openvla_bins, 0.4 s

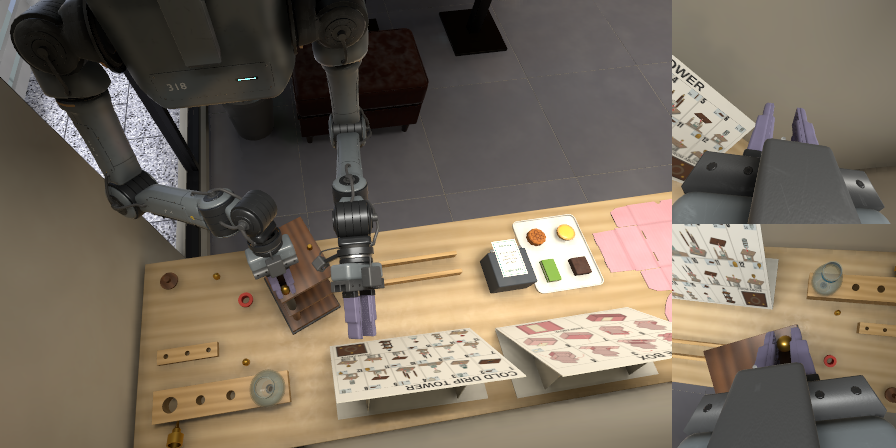R -113 143 844, 20 79 58, -92 36 -17, 19. L 48 196 701, 8 98 -16, -73 -5 -68, 26. Base. Camera 1164, 0 -43 -90

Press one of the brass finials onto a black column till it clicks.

128 128 128 129 128 128 92 128 128 128 128 128 128 70 128 128 128
